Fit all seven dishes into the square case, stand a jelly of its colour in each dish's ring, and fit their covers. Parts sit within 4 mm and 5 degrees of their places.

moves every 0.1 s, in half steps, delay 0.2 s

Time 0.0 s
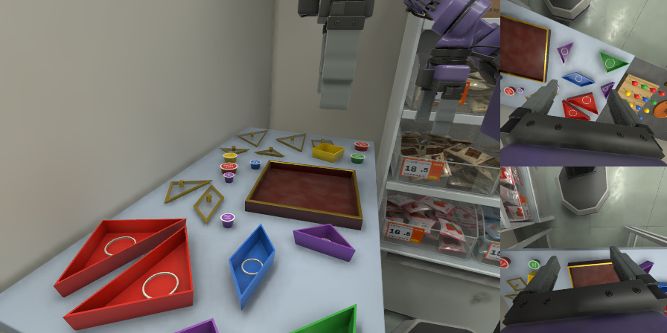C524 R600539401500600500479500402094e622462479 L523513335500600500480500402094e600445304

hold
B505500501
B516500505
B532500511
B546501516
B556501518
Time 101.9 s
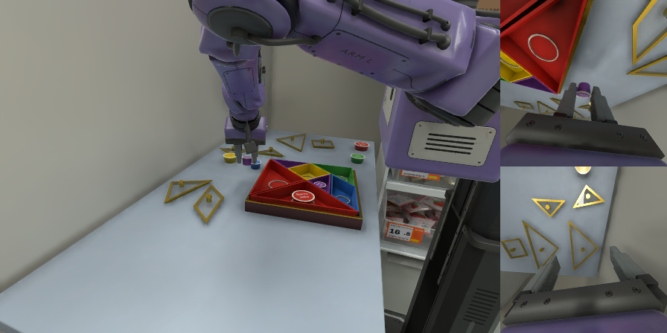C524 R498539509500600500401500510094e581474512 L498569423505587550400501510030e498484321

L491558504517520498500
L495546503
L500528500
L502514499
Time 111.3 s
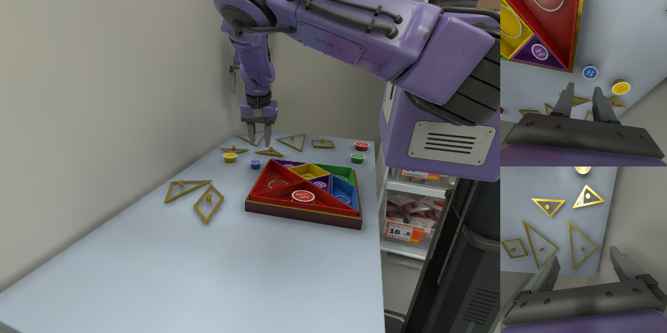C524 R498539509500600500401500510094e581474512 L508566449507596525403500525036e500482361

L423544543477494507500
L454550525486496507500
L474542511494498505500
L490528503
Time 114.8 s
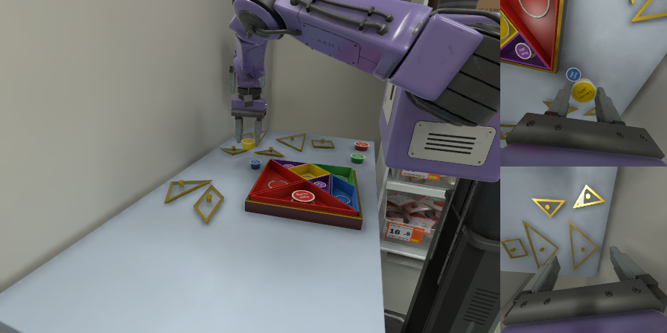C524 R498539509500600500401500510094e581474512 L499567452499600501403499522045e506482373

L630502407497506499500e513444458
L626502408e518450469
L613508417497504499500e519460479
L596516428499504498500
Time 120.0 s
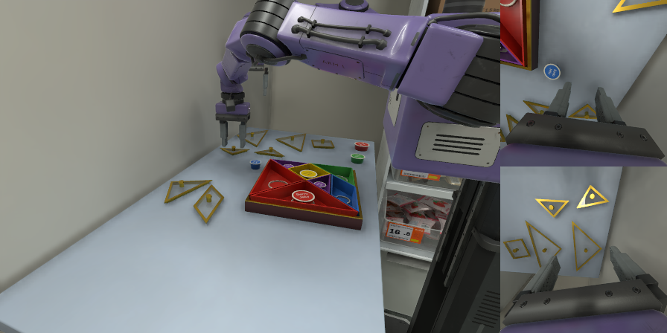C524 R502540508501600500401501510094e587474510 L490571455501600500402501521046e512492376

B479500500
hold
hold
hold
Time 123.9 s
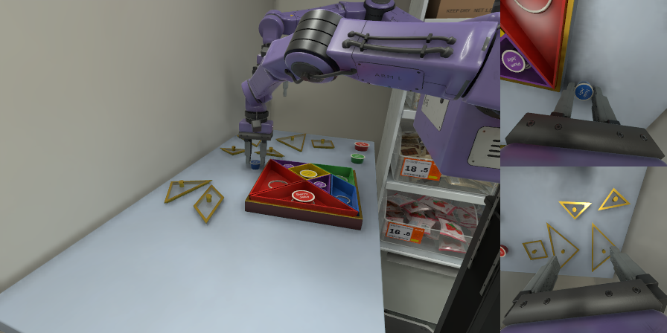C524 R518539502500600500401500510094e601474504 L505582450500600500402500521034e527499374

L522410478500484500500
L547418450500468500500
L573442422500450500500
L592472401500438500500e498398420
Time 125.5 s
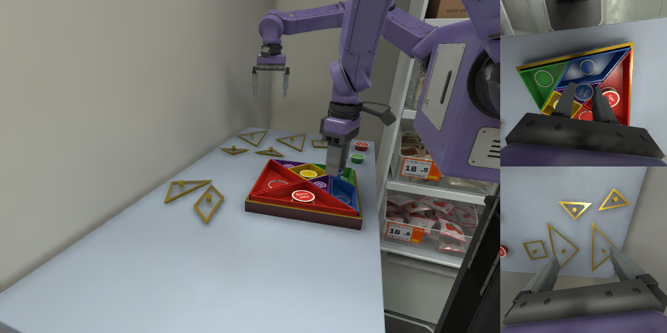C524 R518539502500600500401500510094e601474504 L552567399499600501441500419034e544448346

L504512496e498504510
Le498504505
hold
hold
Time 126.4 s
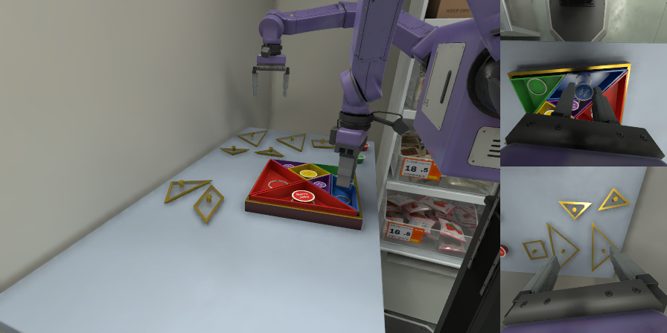C524 R518539502500600500401500510094e601474504 L555571395500600500448500415034e546447348

L500542500
L498536501
L498526501
L500514500
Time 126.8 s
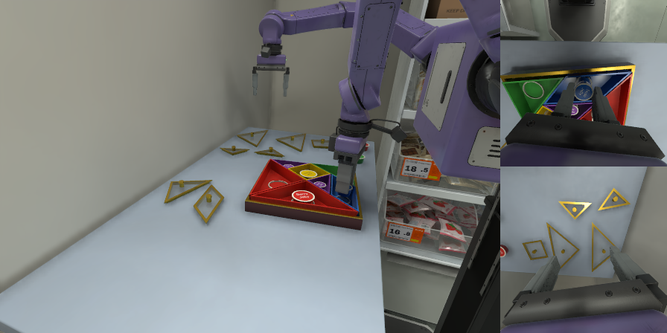C524 R518539502500600500401500510094e601474504 L555575395500600500448500415034e547448354

L502508499500500500507
hold
L500500500
hold
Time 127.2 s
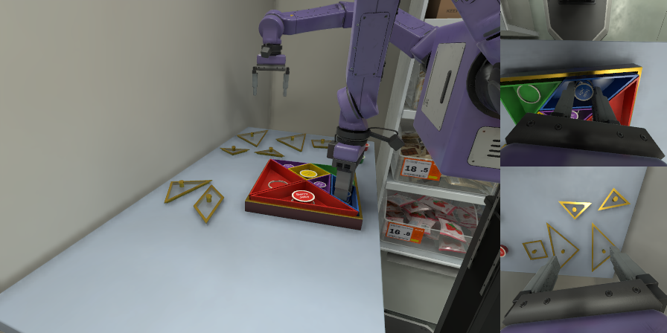C524 R518539502500600500401500510094e601474504 L555579395501600500448500415041e547450358

hold
hold
R500500500500500500469 L500484500
L498462496e494486456
L485432487e489478414
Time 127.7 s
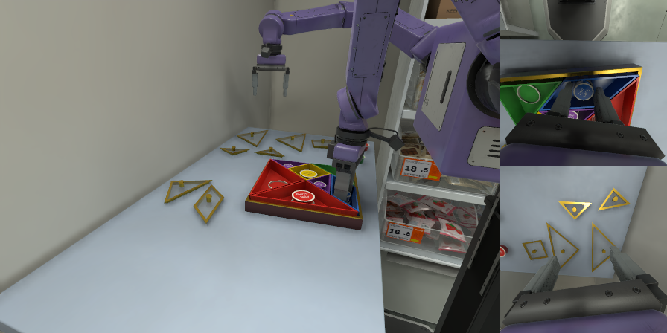C524 R518539502500600500401500510093e601474504 L555579396501600500448500415041e547450358

L467412474e484476378
L437418449e483486357
L410438426e482500351
L392460408498500501500e484514351
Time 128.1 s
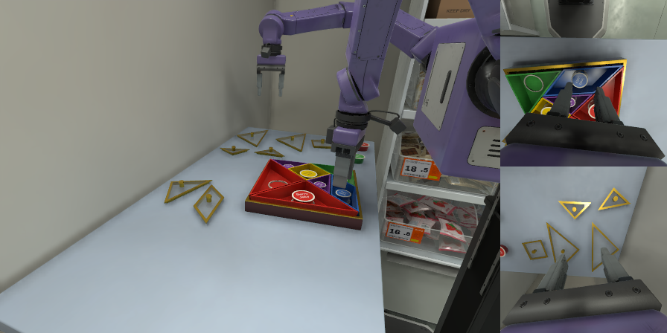C524 R518539502500600500401500510063e601474504 L552568393500600500448500415041e546446346

L388470399
L389472397
L389472394e513532373
L389472394e518538384
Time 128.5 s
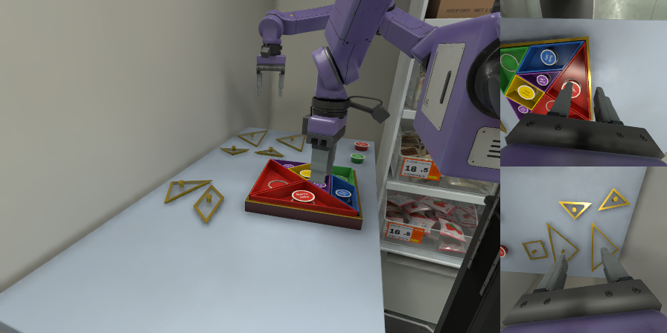C524 R517539502500600500401500510063e601474504 L534560378500600501448501415041e543448320

L389472394e520542396
L389472394
L390472396
L401476404e515534445
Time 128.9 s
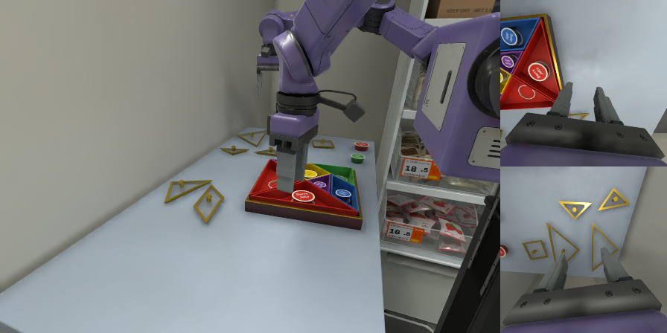C524 R518539502500600500401500510063e601474504 L516555361500600501448501415041e546454298

L414482416
L438490437
L457496459498500501500
L479498479
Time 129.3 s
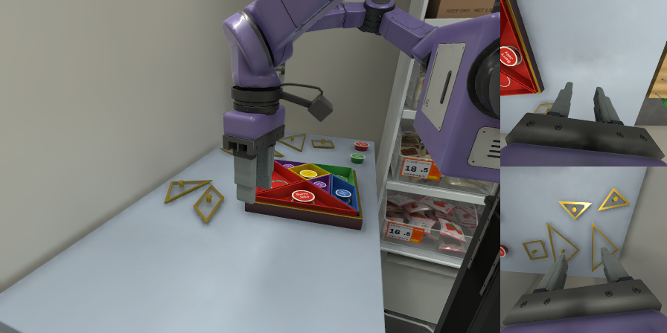C524 R518539502500600500401500510063e601474504 L499551345500600501448501415041e549461287

L488500490
hold
hold
hold
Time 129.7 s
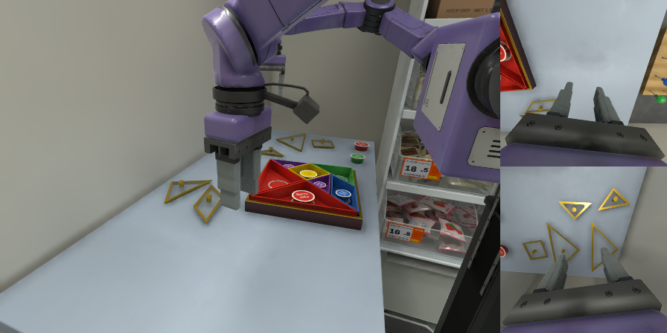C524 R518539502500600500401500510063e601474504 L495551341500600500448500415041e549462286

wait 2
R502500499
R503506492502496499500
R506518481504492498500e497484490
R512536470507488496500e496472482
R523552462509484496500e496460473
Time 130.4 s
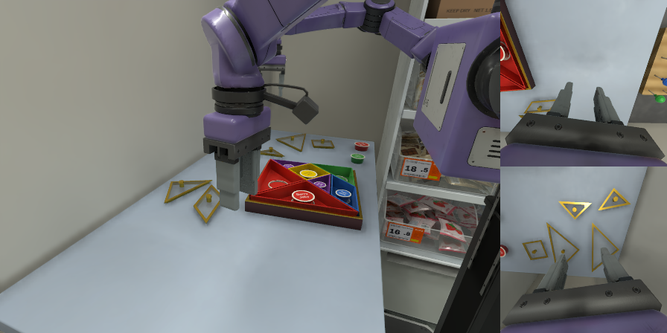C524 R518539501500600500400500510063e601474504 L495551341500600500448500415041e548462286

R542568459508482494500e497452466
R564578466507484492500e499444458
R588584479506490490500e505436451
R609584495506500490500e508432445
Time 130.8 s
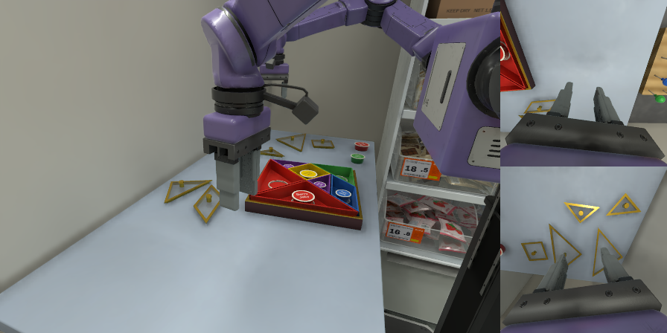C524 R521547496502600505400502501063e600469500 L495551341500600500448500415041e548462286

R627576513507512492500e515430439
R639562529506522495500e522430436
R645544540506532499500e526434436
R641528546506538504500e531440436
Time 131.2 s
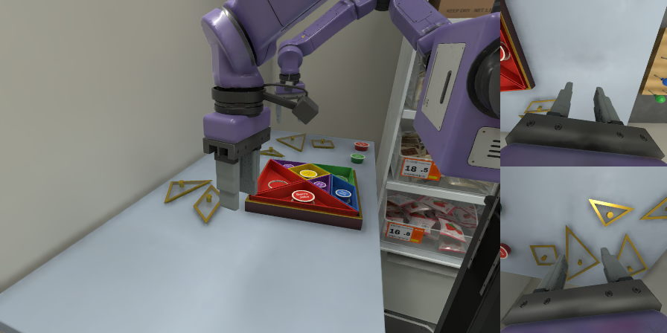C524 R538562493508599509400508499063e601457492 L495551341500600500448500415041e548462286

R630514545508540507500e531448440
R612504541509538509500e530460447
R589498532506534508500e523468457
R564496522505526506500
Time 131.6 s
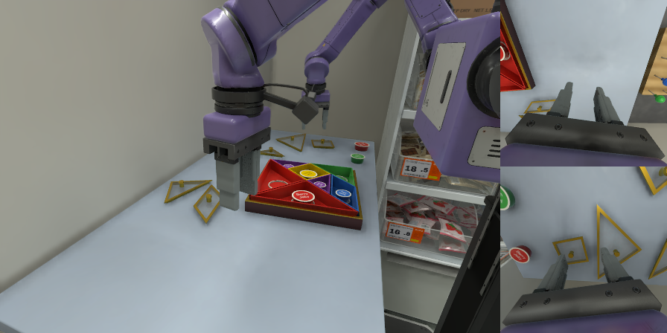C524 R562568501508599511402506520063e607447481 L495551341500600500448500415041e548462286

R538498513504516504500
hold
hold
hold
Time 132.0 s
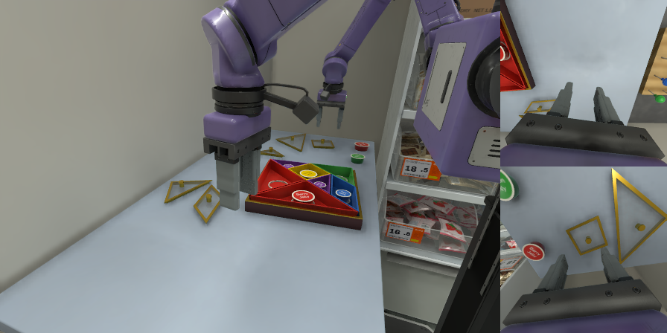C524 R575568505505599513407500536063e610442475 L495551341500600500448500415041e548462286

hold
B493500500
B479500500
B463500500
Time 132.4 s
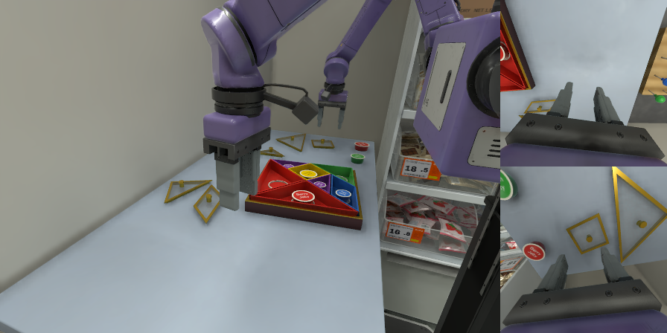C524 R575568505505599514407500537063e610442474 L495551341500600500448500415041e548462286

B451500500
B446500500
B448500500
B457500500
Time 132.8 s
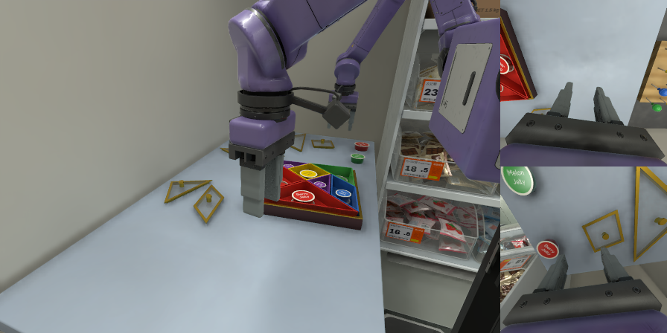C524 R587568501506599514407500537063e622442470 L507551337500600500448500415041e560462281

B472500500
R493502504499500498500
hold
hold
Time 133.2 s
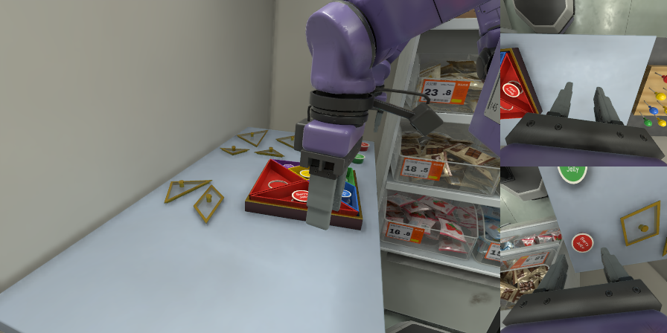C524 R605567493505599514407499537063e639442463 L525551329500600500448500415041e577462275

hold
hold
R505498497
hold
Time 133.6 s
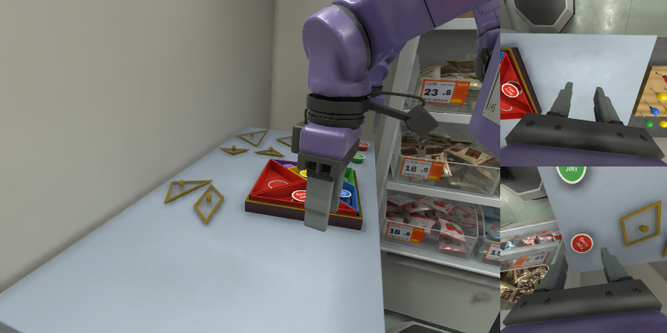C524 R603568494506599514407500537063e639442463 L523551330500600500448500415041e577462275

hold
hold
hold
L502498499
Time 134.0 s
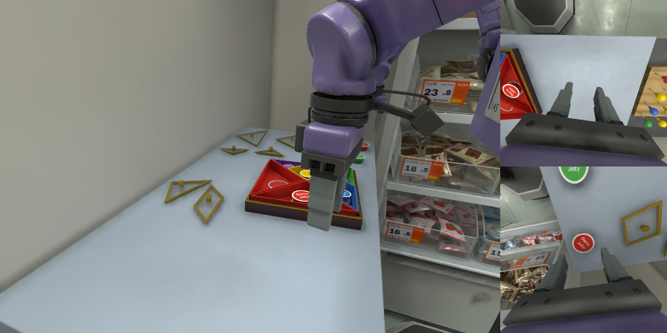C524 R604568494506599514407500537063e639442463 L524551330500600500448500415041e577462275

hold
hold
R500508500
R500516500
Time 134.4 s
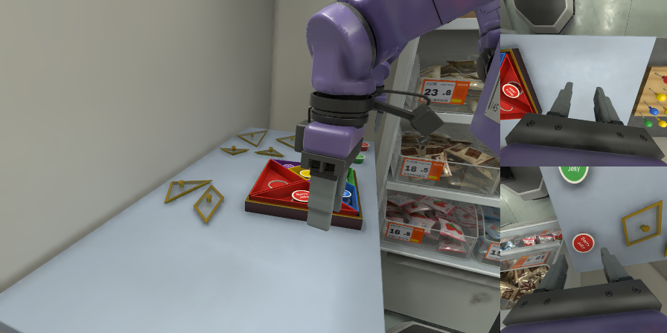C524 R604568494505599514407500537063e639442463 L524551330500600500448500415041e577462275

R500528500
R498538501
R498540501
R498532501
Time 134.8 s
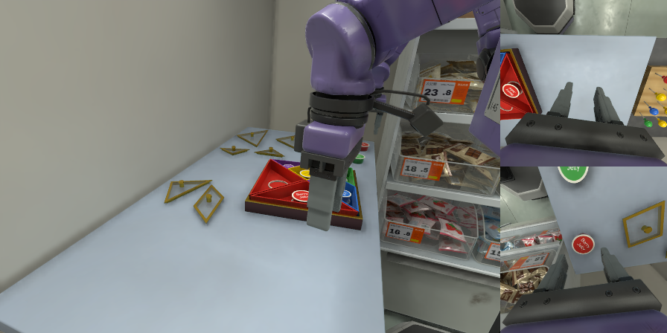C524 R604570494506599514407500537063e637443464 L524551330500600500448500415041e577462275

R500518500
R500508500
hold
hold
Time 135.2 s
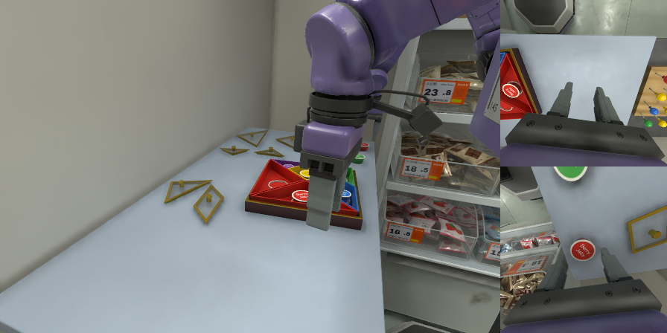C524 R604576494506599514407500537063e632446466 L524551330500600500448500415041e577462275

hold
R503514501
R503528501
R503534501
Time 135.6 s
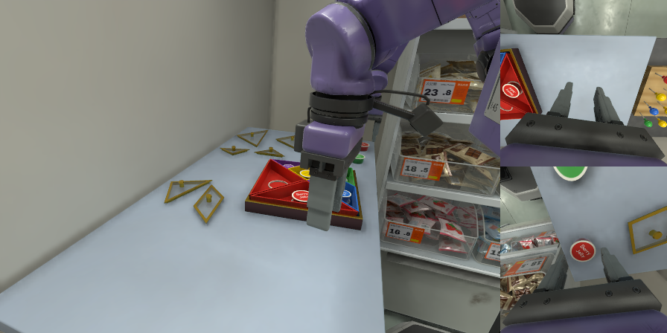C524 R604576494506599514407500537063e632446466 L524551330500600500448500415041e577462275

R500532500
R500520500
hold
hold
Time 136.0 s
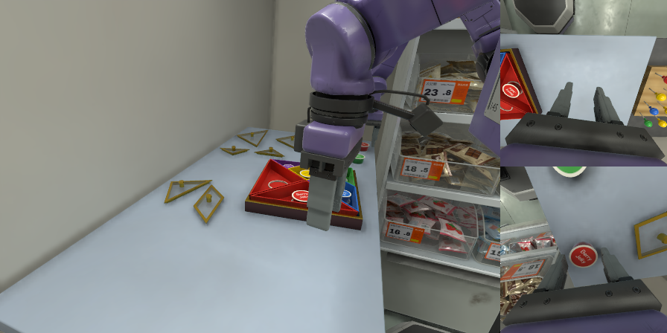C524 R604581494506599514407500537063e628449468 L524551330500600500448500415041e577462275

R502500499500500500486
hold
R500500500
hold
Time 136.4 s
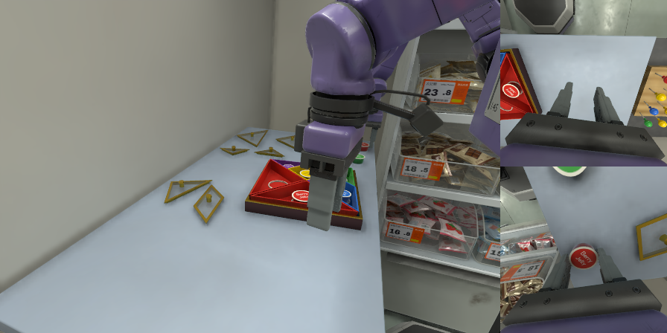C524 R604582494506599514407500537051e627450468 L524551330500600500448500415041e577462275

R500500500500500500497
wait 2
R500484500e512490492
R497464499500498500500e527478487
R488430490500494500500e555460475
R474410475500488500500e566454467
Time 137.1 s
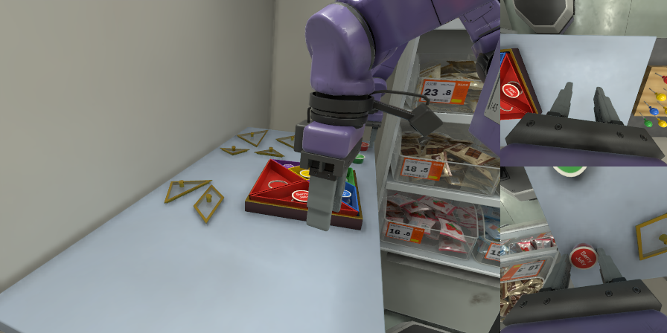C524 R604581494506599514407500537051e627450468 L524551330500600500448500415041e577462275

R445418447500478500500e545462460
R419444422500466500500e507480461
R399474405499458498500e472496465
R389490399500454500500e454508469
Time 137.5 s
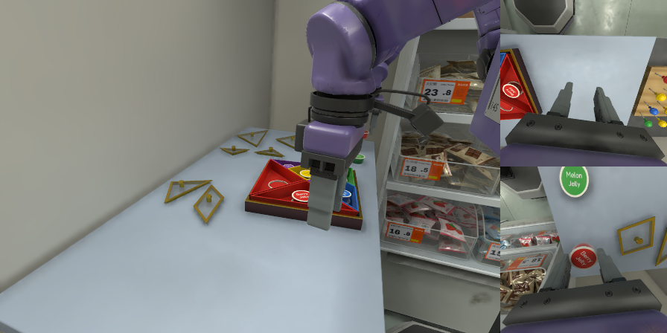C524 R599567489504599515404500529051e636443462 L524551330500600500448500415041e577462275

R389500397500454500500e444514472
R390502394498454501500e440520474
R389502394498454501500e438524475
R389500392498452501500e438528475
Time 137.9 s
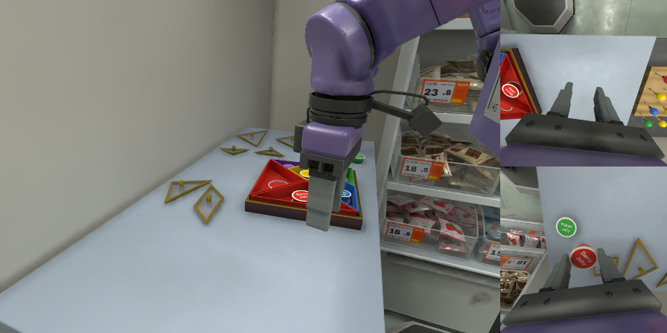C524 R580565472501599516400500503051e630443456 L524551330500600500448500415041e577462275

R387502393498452501500e437532473
R387502393498452501500e437536471
R388502395498454501500e437542471
R389500394498454501500e438546468
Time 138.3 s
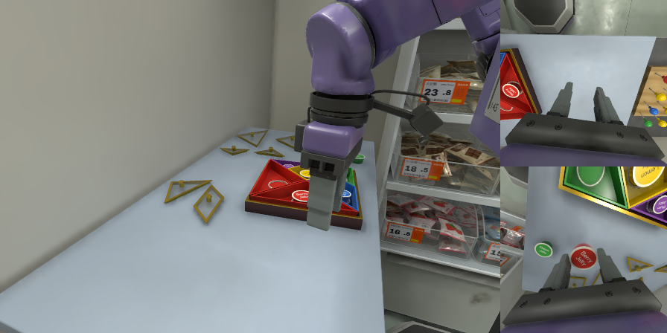C524 R561565454497599515403501475051e620447451 L524551330500600500448500415041e577462275

R389502392498454501500e437552467
R389502392498452501500e438558464
R387502393499452503500e438564461
R390504396499454503500e440570460
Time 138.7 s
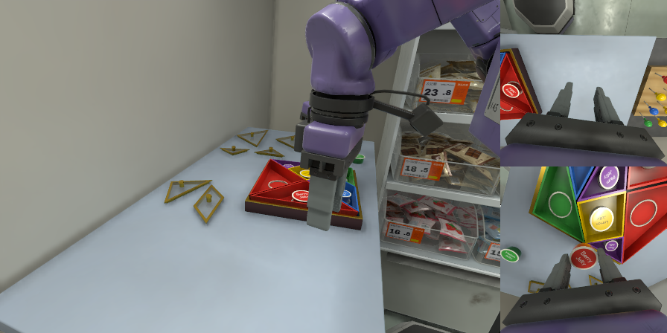C524 R543565436493599514413501450051e609454446 L524551330500600500448500415041e577462275

R402510406499460503500e443576470
R419518422498466501500e449576478
R446524449498478501500e463562489
R469526473498488501500e479544497
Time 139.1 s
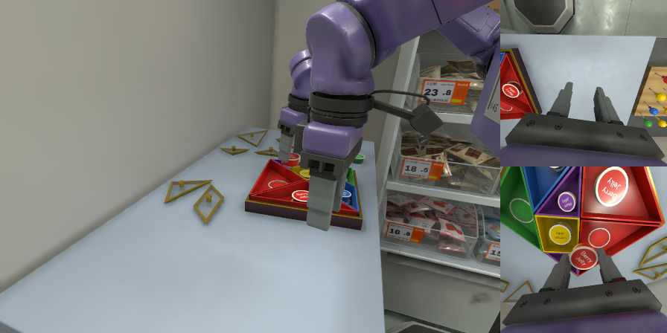C524 R525566419490599511429501429051e598466439 L524551330500600500448500415041e578462275

R488522490499494503500e487526506
R495512498e494516510
hold
R500502500
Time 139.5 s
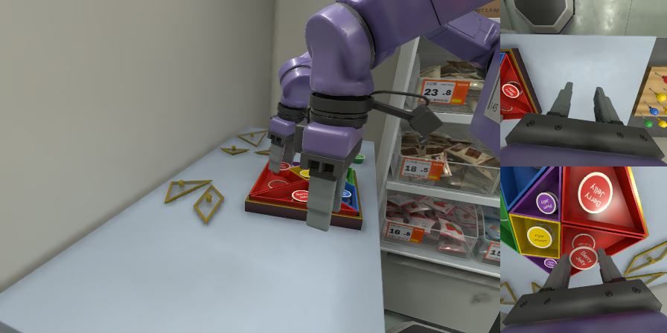C524 R519570414489599510435500424051e593475438 L524551330500600500448500415041e577462275

L500500500
hold
R500500500
R500502500
R500510500
R502522499
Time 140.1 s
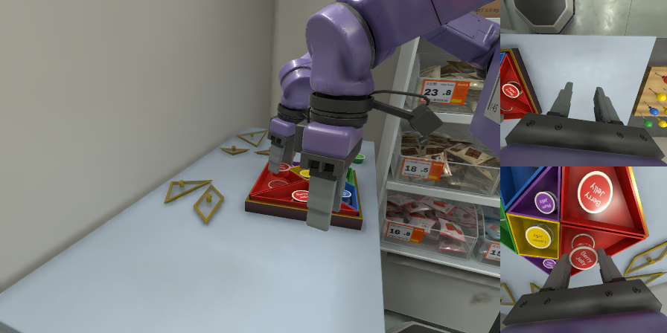C524 R519570414488599510435500424051e593476439 L524551330500600500448500415041e578462275

R502536499
R502542499
R500538500
R500526500
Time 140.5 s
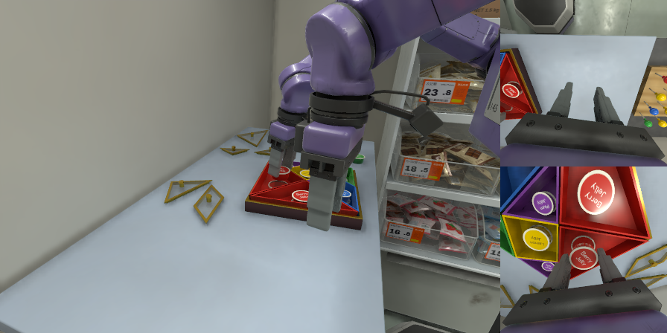C524 R519573414488599510435500424051e592477439 L524551330500600500448500415041e578462275

R500516500
R500508500500500500507
hold
hold
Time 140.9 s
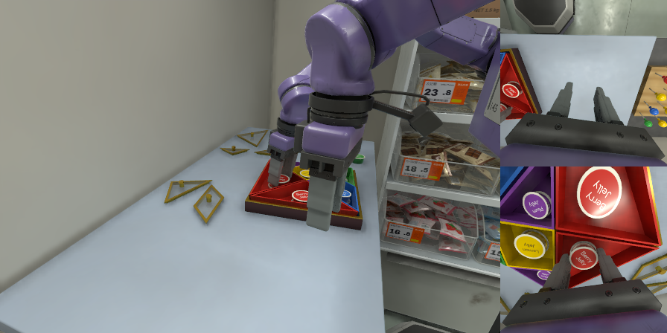C524 R519579413488599510435500424051e591481438 L524551330500600500448500415041e578462275

hold
R500482500
R506466504500504500500
R531448522499522498500
R564446544498542496500e538424528
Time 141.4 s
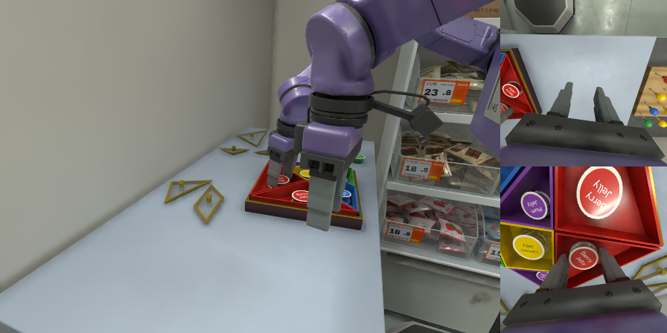C524 R519579413489599510435500424058e591481438 L524551330500600500448500415041e578462275

R595460567496562496500e550414542
R616478581493574495497e557416548
R627494589493582495500
R629498590493586495500
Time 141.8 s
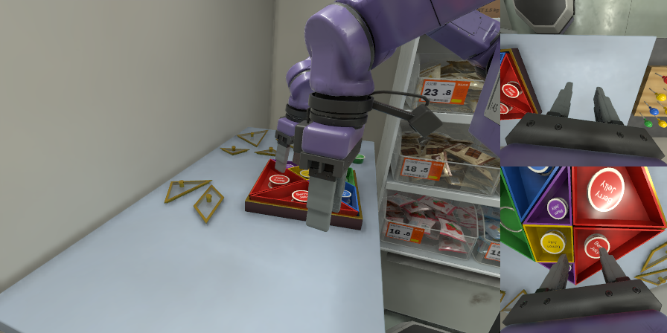C524 R525571418491599511425500434058e596470443 L524551330500600500448500415041e577462275

R629500590492586497500e570438550
R629500590492586497500e574442546
R629502590492586497500e577448542
R628502588493586499500e579454541
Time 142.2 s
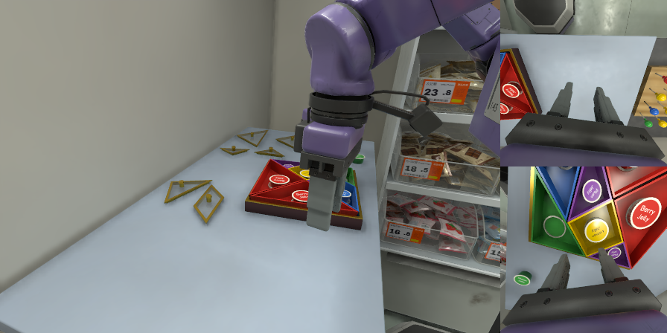C524 R546570432497600509403500475055e607458452 L524551330500600500448500415041e577462275

R628500588494586501500e583456537
R625502585492584502500e581462533
R609514576494574501500
R588526561494560501500
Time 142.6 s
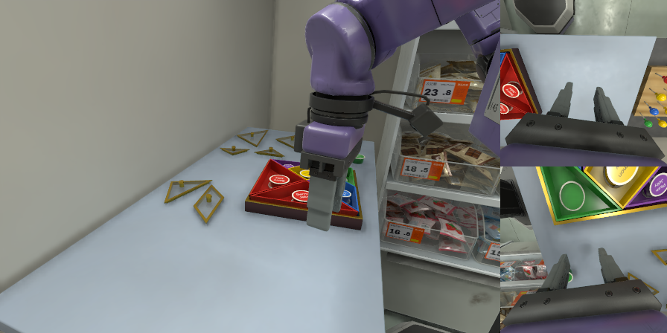C524 R570570449501600504405499531055e621449459 L524551330500600500448500415041e577462275

R558534540498540501500
R531532522
R511522508
R504512503
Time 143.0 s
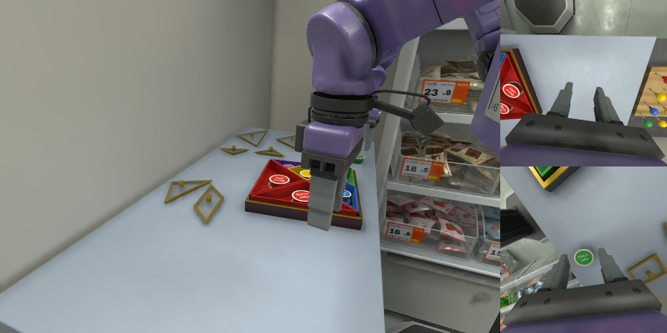C524 R586573461500600500423500564055e629446463 L524551330500600500448500415041e577462275

R500504500500502500500
hold
hold
hold
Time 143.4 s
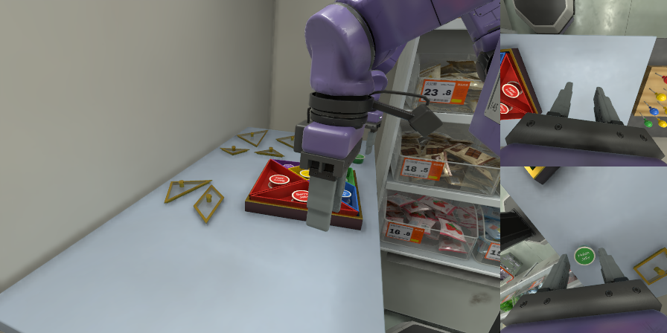C524 R588576462500600500425500567055e628447463 L524551330500600500448500415041e577462275

R500500500
R500504500
R503516501
R501530502
R501536502
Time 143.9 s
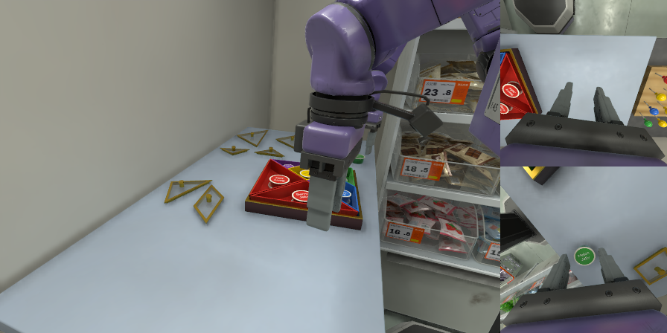C524 R588576462500600500426500567055e627447464 L524551330500600500448500415041e577462275

R500532500
R500520500
hold
hold
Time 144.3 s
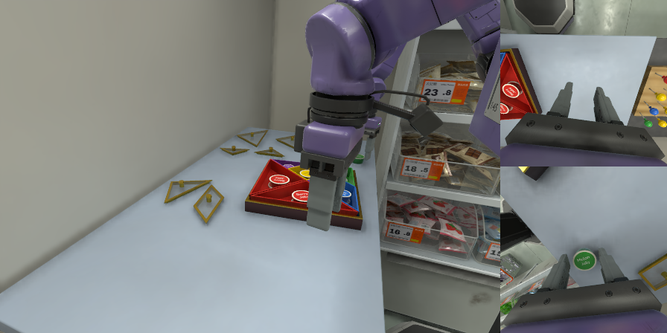C524 R588581462500600500426500567055e623450464 L524551330500600500448500415041e577462275

R500500500500498500486
hold
hold
hold
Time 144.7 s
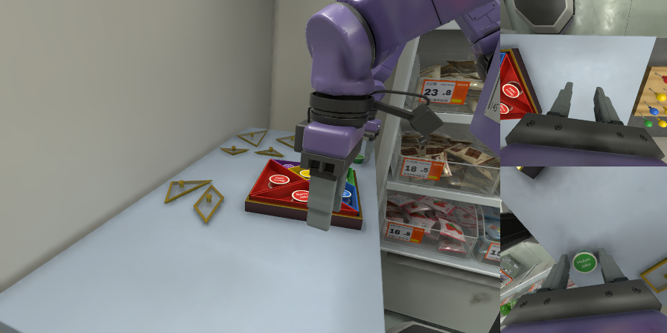C524 R588582462500600500426500567053e622451464 L524551330500600500448500415041e577462275

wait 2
R500486500
R499468498500502500500e525480492
R492436488500504500500e548466489
R481418471500508500500e561464492
